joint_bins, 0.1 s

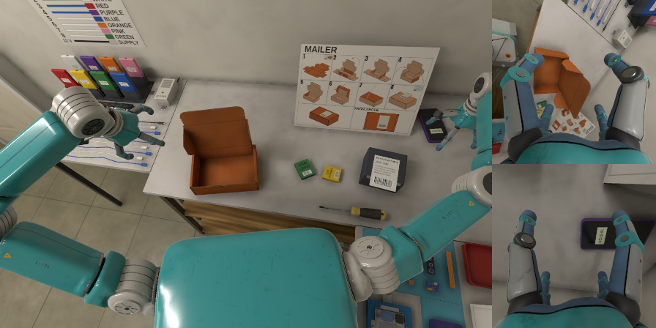R joints 64 84 -44 50 87 -100 31, 466 -678 837, -1 0 -100, 65 -76 0, 126, tips 0 -73 124, 72 0 123, 0 73 123, -73 0 123. L joints 160 79 -107 108 121 -89 -64, 407 248 1120, 41 0 -91, 46 87 20, 110, tips 0 62 123, 61 0 123, 0 -62 123, -62 0 123. Torso joints 259. Base. Camera -10 -69 1653, 48 8 -87, -6 -99 -13

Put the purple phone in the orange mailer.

128 127 128 128 128 128 128 255 128 128 128 128 128 128 128 128 128 128 128 128 128 128 128 128 128 128 128 223 128 128 128 128 128 128 128 128 128 128 128 128 128 128 128 128
